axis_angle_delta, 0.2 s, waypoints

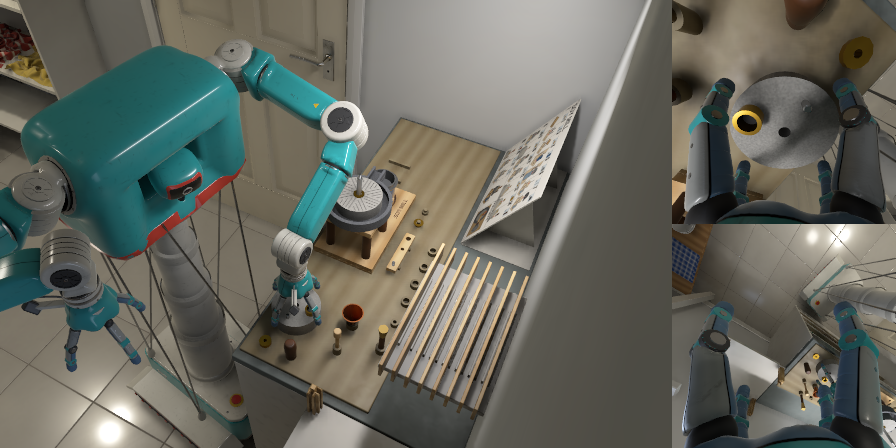R 328 -360 372, 0 0 -100, 0 100 0, 126, tips 0 -73 123, 72 0 123, 0 72 123, -72 0 123. L 402 36 60, 0 0 -100, -9 -100 0, 126, tips 0 72 123, 72 0 123, 0 -71 123, -71 0 123. Base. Camera 952 -543 1279, -39 52 -76, 79 61 1

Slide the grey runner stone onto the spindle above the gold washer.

right position: 0.0 0.0 0.0
left position: 0.0 0.0 -1.5; rotation: -0.08 0.20 -0.98 0.5; gripper: 12.1; thumb: 0.0 -0.4 0.0; index: -0.4 0.0 0.0; middle: 0.0 0.4 0.0; ring: 0.4 0.0 0.0
base: 0.0 0.0 0.0
